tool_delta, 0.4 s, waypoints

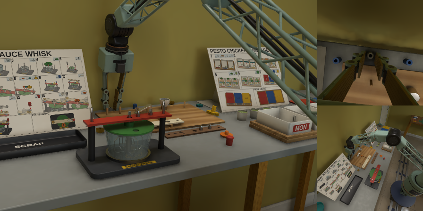R -175 416 1402, -9 98 17, 88 0 48, 30. Base. Camera 1303, 2 28 96, 100 -6 0

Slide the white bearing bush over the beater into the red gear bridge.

R499500503500500500483 B500500500
